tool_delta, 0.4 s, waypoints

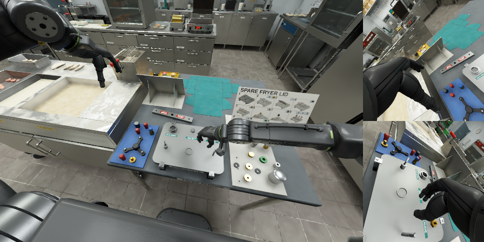R 107 489 288, -1 100 1, -69 -1 72, 29, tips 13 18 105, 20 61 106, 6 60 105, -8 34 55, -18 33 49. L -243 216 388, 0 100 0, -18 0 -98, 81, tips 13 11 103, 20 -89 104, 5 -90 105, -9 -34 56, -18 -33 50. Base. Camera 1439, 0 76 65, 100 0 0

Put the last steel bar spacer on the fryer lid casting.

R402374512501500509499t500500500i500500500m500500500r500500500l501500501 L501500500500500500500t500500500i500500500m500500500l500500500 B500500500
